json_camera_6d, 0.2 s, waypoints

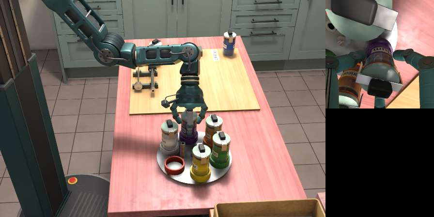R 89 51 1367, 2 79 62, 2 -62 78, 55, tips 0 -36 152, 31 18 152, -31 18 153. Base. Camera 962, -2 -79 -61
{"arm": {"position": [0.089, 0.051, 1.367], "rotation": [-1.000, 0.003, 0.026, 0.019, -0.619, 0.785], "gripper": 0.055, "thumb": [0.000, -0.036, 0.152], "index": [0.031, 0.018, 0.152], "middle": [-0.031, 0.018, 0.153]}, "base": [0.000, 0.000, 0.000]}

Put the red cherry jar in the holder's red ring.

{"arm": {"position": [0.089, 0.050, 1.366], "rotation": [-1.000, 0.003, 0.026, 0.019, -0.619, 0.785], "gripper": 0.074, "thumb": [0.000, -0.046, 0.152], "index": [0.039, 0.022, 0.152], "middle": [-0.039, 0.023, 0.153]}, "base": [0.000, 0.000, 0.000]}
